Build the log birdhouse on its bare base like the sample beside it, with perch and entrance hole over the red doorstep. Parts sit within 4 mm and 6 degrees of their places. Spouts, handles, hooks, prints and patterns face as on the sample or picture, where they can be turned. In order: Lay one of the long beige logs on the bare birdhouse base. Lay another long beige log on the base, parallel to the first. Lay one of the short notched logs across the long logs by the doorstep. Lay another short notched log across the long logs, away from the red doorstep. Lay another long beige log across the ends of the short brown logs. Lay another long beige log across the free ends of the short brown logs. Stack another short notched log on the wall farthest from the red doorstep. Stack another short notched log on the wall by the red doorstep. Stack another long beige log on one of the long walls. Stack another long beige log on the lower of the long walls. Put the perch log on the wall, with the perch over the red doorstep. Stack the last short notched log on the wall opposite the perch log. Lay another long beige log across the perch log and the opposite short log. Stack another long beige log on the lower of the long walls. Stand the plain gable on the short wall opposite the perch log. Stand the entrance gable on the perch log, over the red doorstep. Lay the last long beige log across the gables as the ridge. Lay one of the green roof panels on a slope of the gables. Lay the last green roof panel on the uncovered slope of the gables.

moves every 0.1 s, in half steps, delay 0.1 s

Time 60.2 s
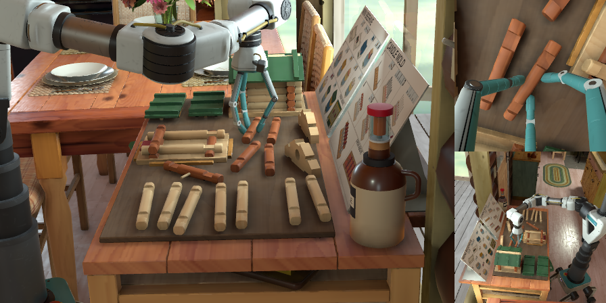C521 R513650687500600500402500521031t500484701i521513699m479513699e472583608

R493458496
R484440488500498500500
R469434471500494500500
R449438449500490500500
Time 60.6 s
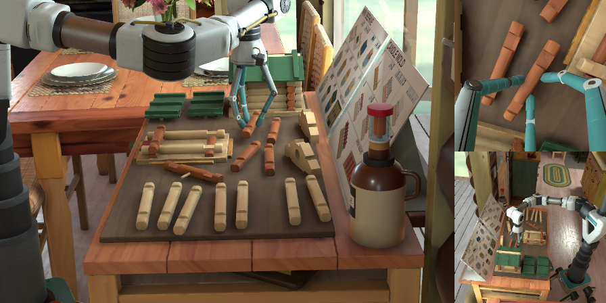C521 R512643685500600500402500520031t500484701i521513699m479513699e472580606

R429454428500486500500
R416472412500482500500
R410490406500482500500
R414504411500482500500
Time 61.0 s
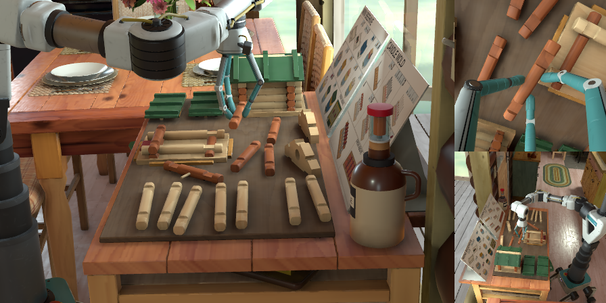C521 R501637673501600500401501512031t500484701i521513699m479513699e465578590

R428510427499484502500
R447512448499488502500
R465510469
hold
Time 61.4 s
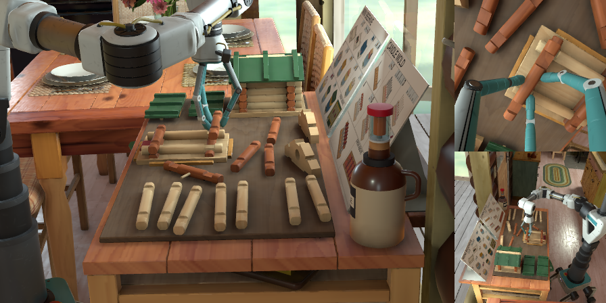C521 R490638662501600500400501504031t500484701i521513699m479513699e457577579

hold
hold
R497498501
hold
R497498501
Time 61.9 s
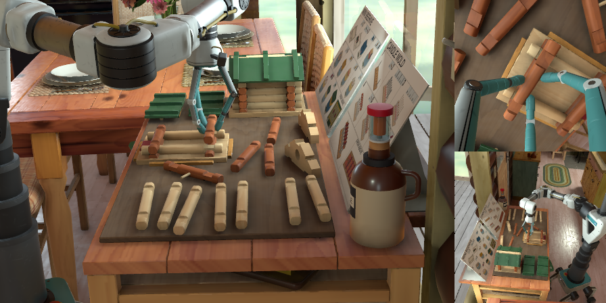C521 R489639660500600500400500503031t500484701i521513699m479513699e456577578

R497506501
R497514501
R497520501
R497522501
R497518501
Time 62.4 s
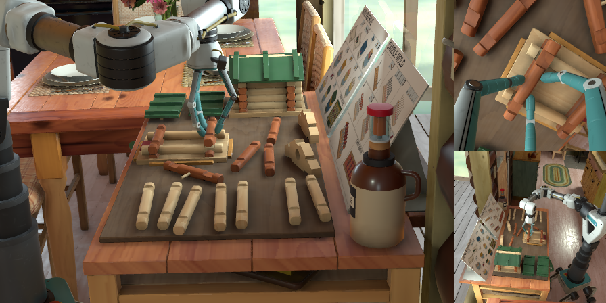C521 R489642660500600500400500503031t500484701i521513699m479513699e456578578

R497514501
R497508501
hold
hold
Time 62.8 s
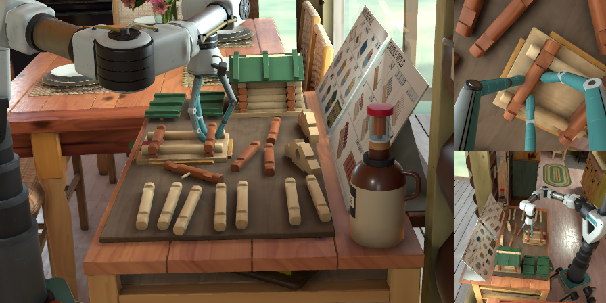C521 R489644660500600500400500503031t500484701i521513699m479513699e456579578

R499500502t500505499i500499500m500499500
Rt500502500i500499500m500500501
Rt500499500i501500500m499500500
R496496502t500499500i501500500
R496486502t500498500i502500500m498500500
R496472500t500498500i503501500m497501500
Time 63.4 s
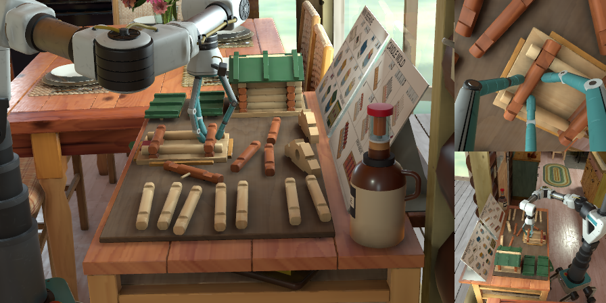C521 R489644660500600500400500503034t500482701i522514699m478514699e456579578

R496454488t500493499i506502500m494502500
R495444471500502500500t500485498i510505500m490505500
R491452443i508504500
R489464415t500492499i504502500m496502500
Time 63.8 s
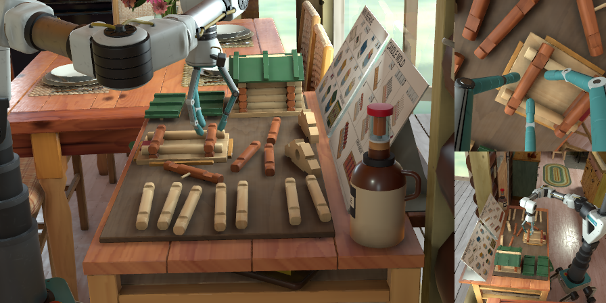C521 R488637656500600500400500504056t500469700i531518699m469518699e454576575

R484480389500504500500i499499500m500499500
R481490371i497498500m502498500
R482496362499506502500t500501500i496498500m503498500
R482496359499506502500m503499500
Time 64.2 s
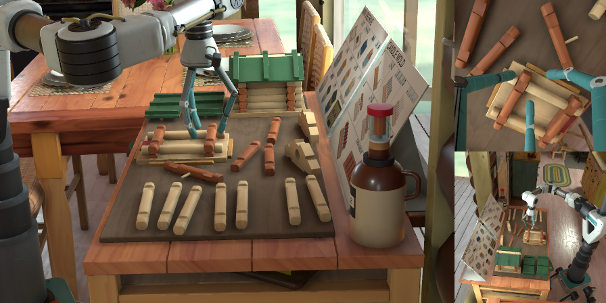C521 R486635636500600500400500506055t500467699i529517699m470517699e439570561

R483496357500506500500m502499500
R480496358500506500500
R481496356500506500500e386452453
R480498358500506500500e389458462
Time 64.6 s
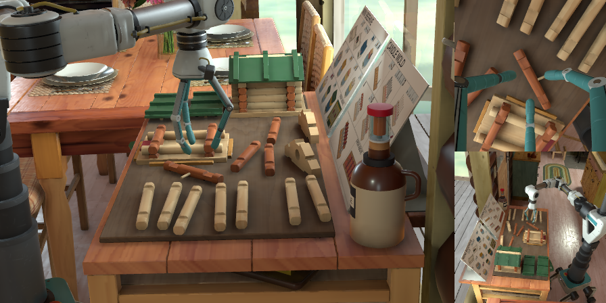C521 R484635612500600501400500510052t500468699i528517699m471516699e419562551

R483500357498506499500e399468470
R482504359e406468477
R483514369498504499500e421472484
R484526386500504500500e438478490
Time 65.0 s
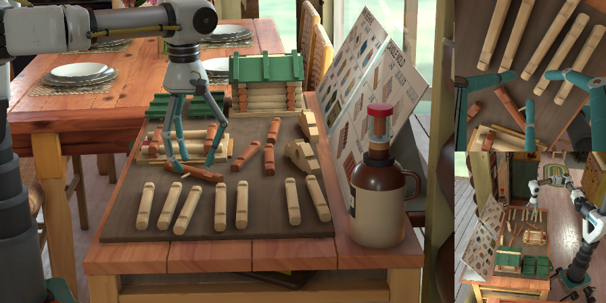C521 R481636589500600500401500512052t500468699i528517699m472516699e403556546

R487530414
R491526443
R494516468
hold
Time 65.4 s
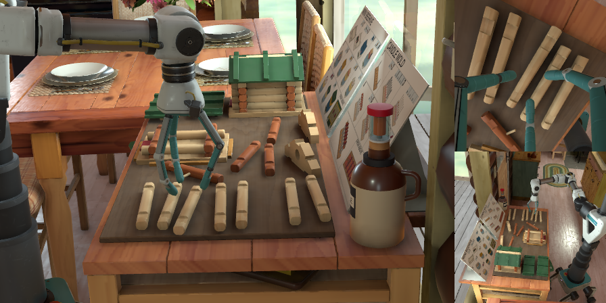C521 R480640577500600501401499514052t500468699i528517699m472516699e397554545

hold
R497498501
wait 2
R498512503497502501500t500501500i499499500m501500500
R499526502t500505499i494496499m506496499
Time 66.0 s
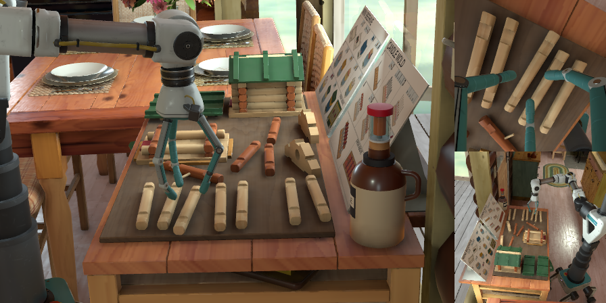C521 R480641576500600501401500514052t500468699i528517699m472516699e397554545

R499538502t500502500i499499500m502499500
R497540501t500503499i497498499m503498499
R496534502t500499501i501500501m499501501
R496524502
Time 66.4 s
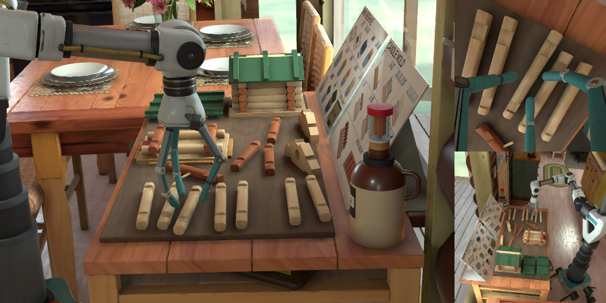C521 R480647576499600499401499514044t500471699i525514699m475514699e399554546

R497514501
hold
hold
hold
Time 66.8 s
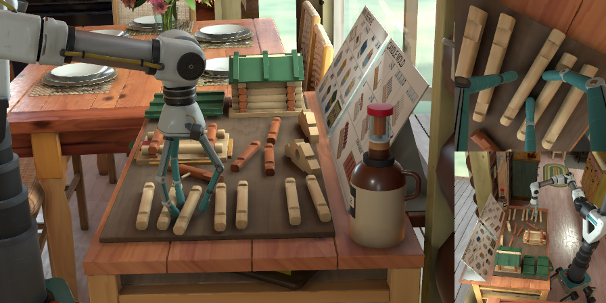C521 R480650576499600499401499514047t500470700i525514700m474515700e399554546

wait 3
R498496503
hold
hold
Rt500503502i496498500m505497500
hold
hold
Rt500506500
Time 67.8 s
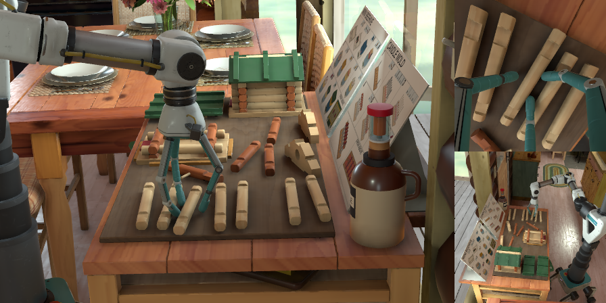C521 R480650576499600499401499514039t500473702i522513700m478513700e399554546

Rt500507500
Rt500507500
Rt500507499
Rt500508499
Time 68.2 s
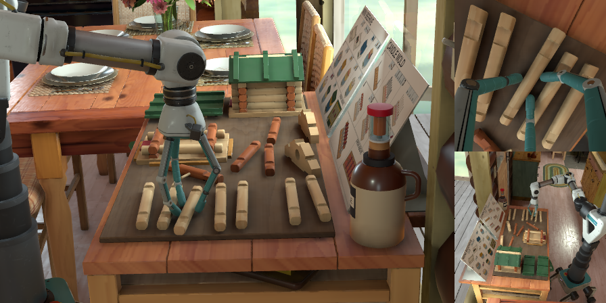C521 R480650576499600499401499514034t500480702i522512700m479512700e399554546

Rt500509498
Rt500509498i499499499
Rt500510497i499497499m500497499
Rt500510497i498494498m500494498
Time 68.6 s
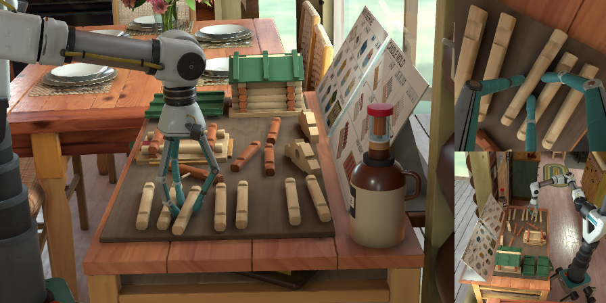C521 R480650576499600499401499514032t500485701i522515700m479515700e399554546

Rt500510497i498492498m500492498
Ri497490498m501491498
R497488501500498500500i497490499m502491499
R498474503
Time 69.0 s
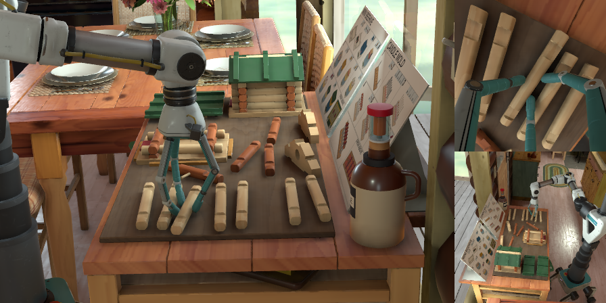C521 R480650576499600499401499514031t500485701i521514699m478513699e399554546

R497454508501488498500
R496434514501476498500e489502498
R494422525500464500500
R494418536500456500500
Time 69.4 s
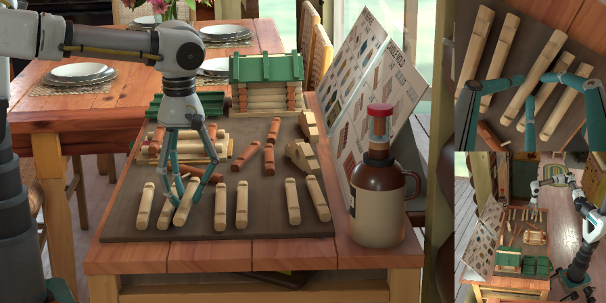C521 R480643577500600500400500506031t500484701i521513699m478512699e397554545

R492430551500452500500
R490452565500450500500
R490472576500450500500
R490488588500450500500
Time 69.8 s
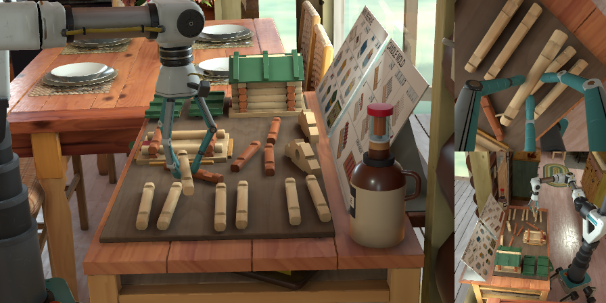C521 R479632586500600500402500479031t500484701i521513699m478512699e400555546

R489494597500450500500
R487496600500450500500
R487498600500450500500
R489498601500448500500
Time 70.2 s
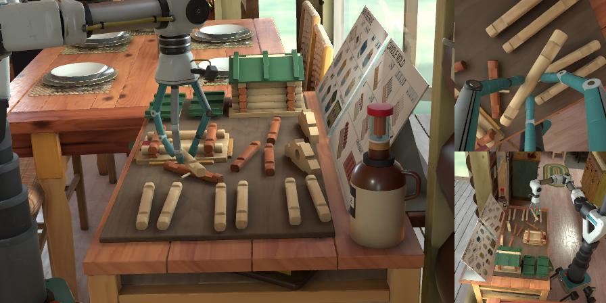C521 R477632601500600499412500452031t500484701i521513699m478512699e408557547

R488498603500448500500
R488498603500450500500
R488496603500450500500
R488496603500450500500
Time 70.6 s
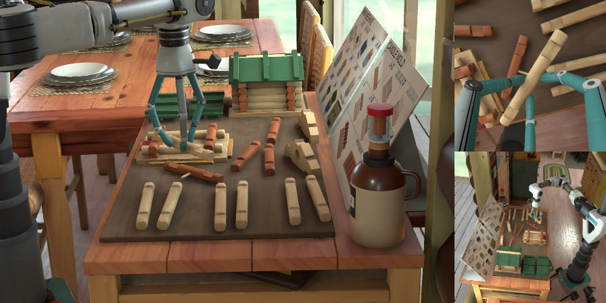C521 R476632618500600499430500429031t500484701i521513699m478512699e420562551

R489496601502450501500
R488498599502450501500
R488498591503450499500
R489500582501450498500
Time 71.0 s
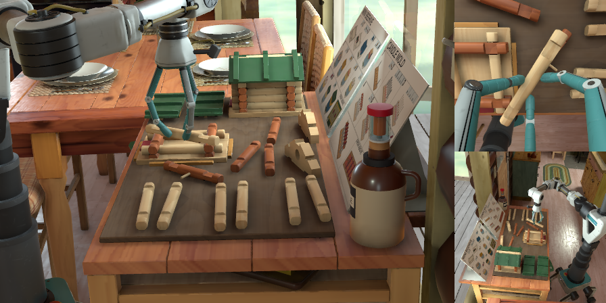C521 R474632634500600500453500411031t500484701i521513699m478512699e434568558

R489506571501450498500e551516536
R492514559500450500500
R494522543500454500500
R495522530500460500500
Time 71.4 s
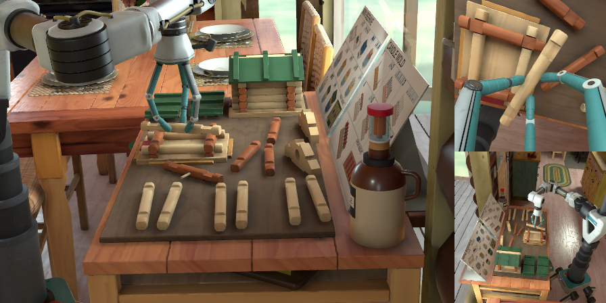C521 R473633646501600500481500402031t500484701i521513699m478512699e442571564

R496518518500470500500
hold
hold
hold
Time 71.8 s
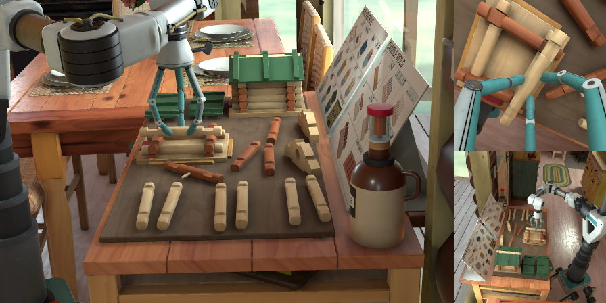C521 R473637649500600500497500400031t500484701i521513699m478512699e444572566

hold
R497506501500498500500
R498514499
R498522499499498497500
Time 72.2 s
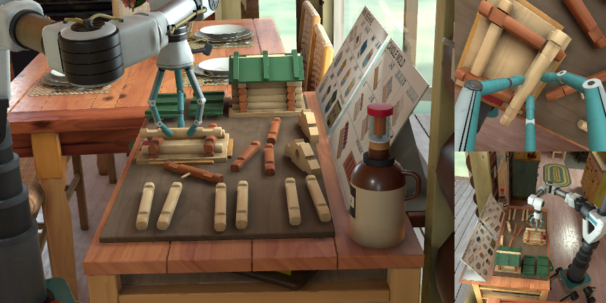C521 R473638649500600500498500400031t500484701i521513699m478512699e444572566

R498522499
R497520501
R497514501500500500500
R497508501
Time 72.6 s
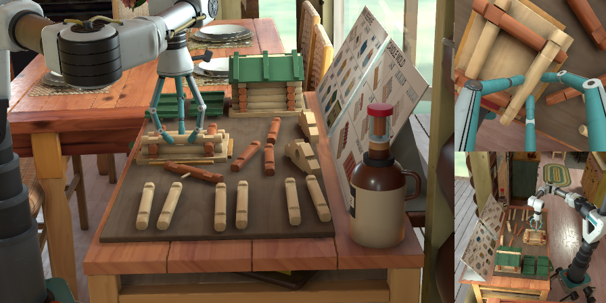C521 R473641649501600500498500400031t500484701i521513699m478512699e443573565

hold
hold
R496500502t500506499i500499500m501500500
Rt500502500i500499500m501500500
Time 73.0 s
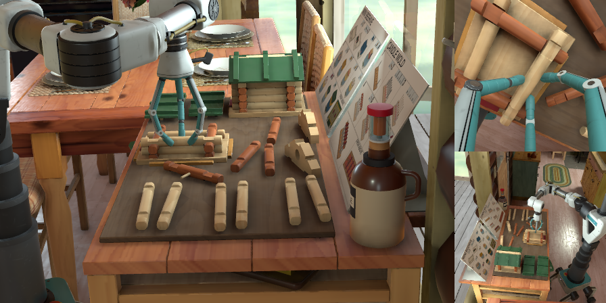C521 R473642649501600500498500400031t500484701i521513700m478513699e443573565

Rt500499500i501500500m499500500
R497496501t500498500i501500500
R497486501i502500500m497500500
R497474501t500498500i503501500m497501500
R500460500500504500500t500494499i505502500m494503500
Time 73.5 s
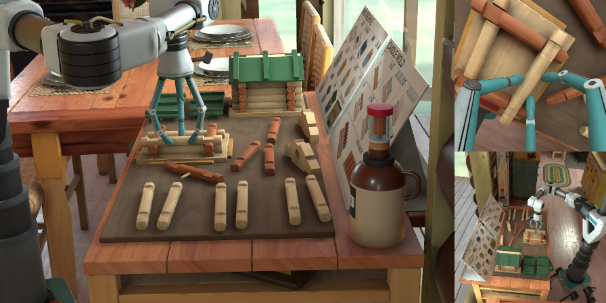C521 R473641648501600500498500400036t500481702i523515700m476514699e443573565

R503452495500510500500t500485498i509504500m490505500
R513458487500524500500i508504500
R524470477500534500500t500492499i505502500m496502500
R538484465500542500500i500499500m501500500
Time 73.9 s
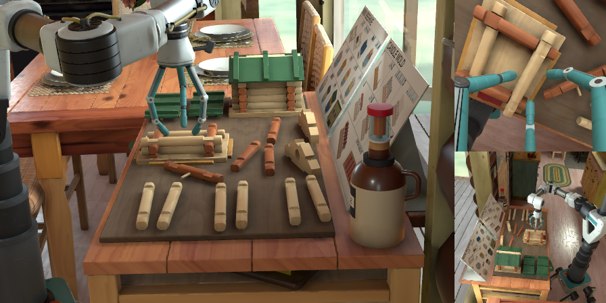C521 R475634647501600500487500401059t500467700i531519700m467519699e443571565

R551492452500546500500i497498500m503499500
R565496437500548500500m503498500
R578496424498548499500m503498500
R586496415498548499500i499499500
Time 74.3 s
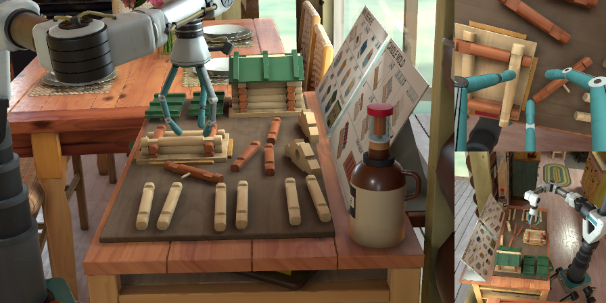C521 R485633637500600500462500408054t500467700i529517700m470517699e439570562

R594496410498548499500
R596496407500548500500
R596496407501548498500
R596498407499548497500
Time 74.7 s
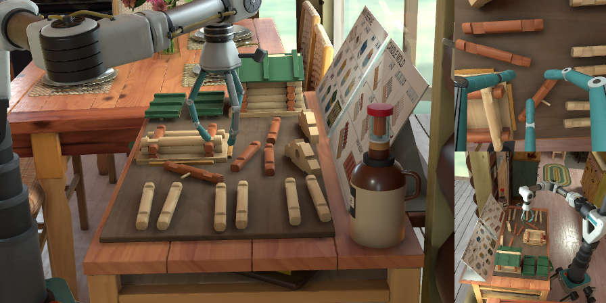C521 R502633622500600500438500422053t500467700i529516700m471516699e438569561

R596498407498548499500
R598498408498546499500
R598496408498546499500e531500522
R596496407499548497500e534502526
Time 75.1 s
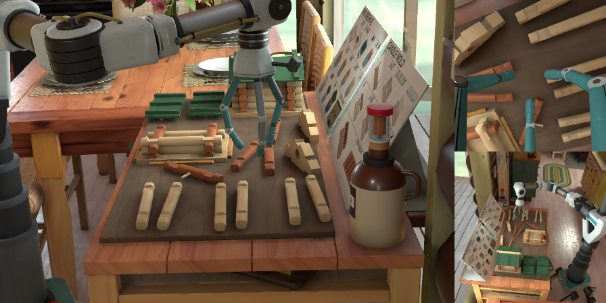C521 R518634606499600500419499441053t500467700i529516700m472516699e441570563

R594496410499548497500
R585502416499548497500
R573510428498548499500
R561522439498548499500
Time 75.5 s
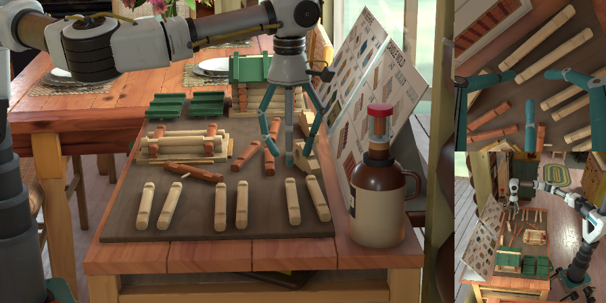C521 R533634592499600501406500466053t500467700i529516700m472516699e447571568

R548530452497546498500
R533532466497540498500
R521526478498534499500
R510516487499522497500
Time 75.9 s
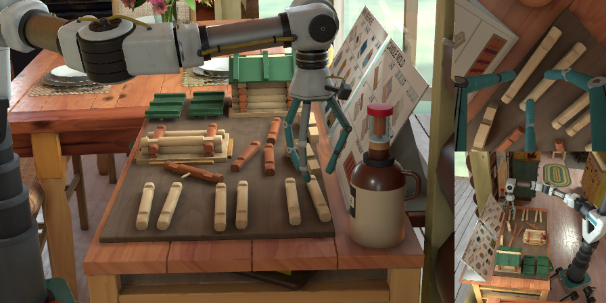C521 R541639585499600500401499489053t500467700i528516700m472516699e452573573

hold
hold
hold
hold
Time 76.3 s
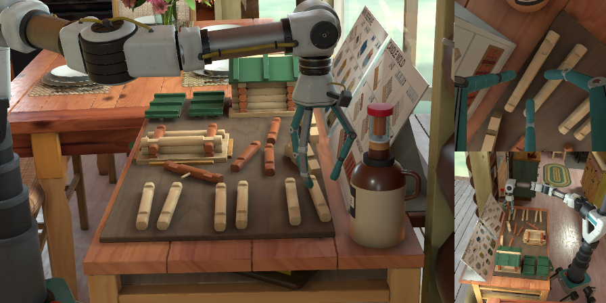C521 R541641584500600500400500494053t500467700i528516700m472516699e452573573

R496512502t500501500i498499500m501499500
R494526501t500506499i493496499m507496499
R494538501500502500500t500503500i498499500m502499500
R496540502t500504499i495498499m504498499
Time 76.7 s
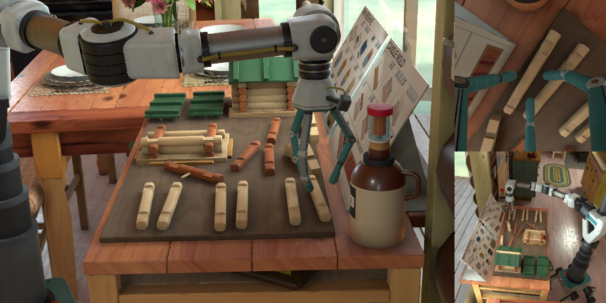C521 R541644584500600500400500494043t500471699i524514699m476514699e451574572

R496534502t500499500i501501500m499501500
R497526501500500500500i501501500
Rm499501501
hold
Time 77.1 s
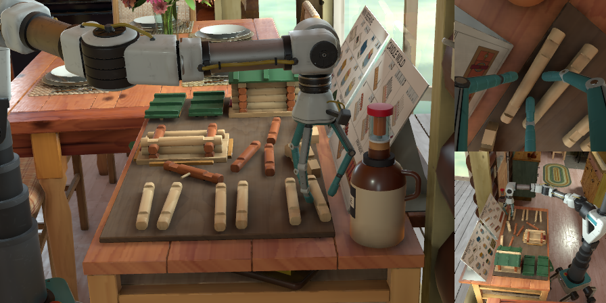C521 R541650584500600500400500495045t500470699i525515699m475515699e451576573

hold
hold
Rt500504501i496497500m504497500
Rt500503502
hold
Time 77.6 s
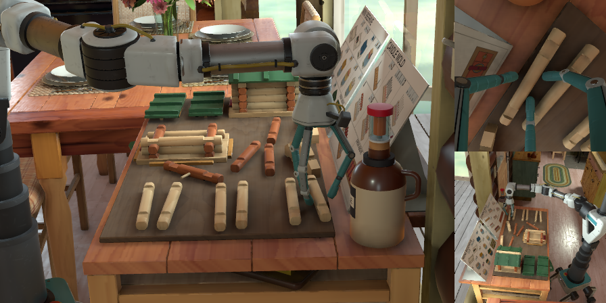C521 R541650584500600500400500495039t500473700i522513699m478513700e451576573

Rt500503501
Rt500505500
Rt500505500
Rt500505500
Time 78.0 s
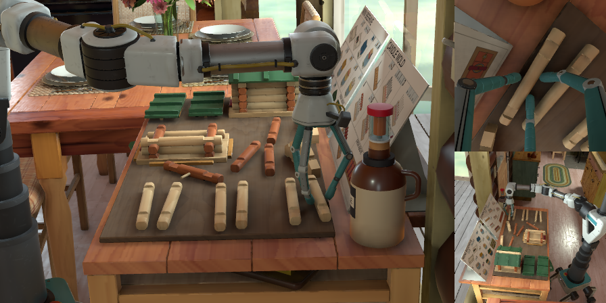C521 R541650584500600500400500495035t500478701i521512699m479512700e451576573

Rt500505500
Rt500506500
Rt500506499
Rt500507499
